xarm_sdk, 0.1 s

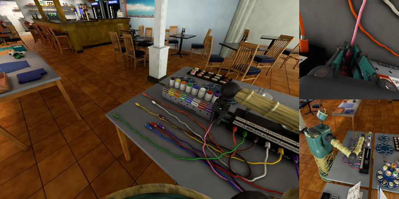R 506 -541 876, -1 0 -100, 82 57 -1, 16. Base. Camera 134 -21 1425, 76 -17 -62, -22 -97 0
arm.set_servo_cartesian([506.0, -540.8, 876.5, -179.6, -0.3, 124.9])
arm.set_gripper_position(124)
base.move(0.0, 0.0, 0.0)

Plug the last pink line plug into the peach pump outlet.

arm.set_servo_cartesian([505.5, -540.4, 876.9, -179.6, -0.2, 125.0])
arm.set_gripper_position(196)
base.move(0.2, 0.0, 0.0)
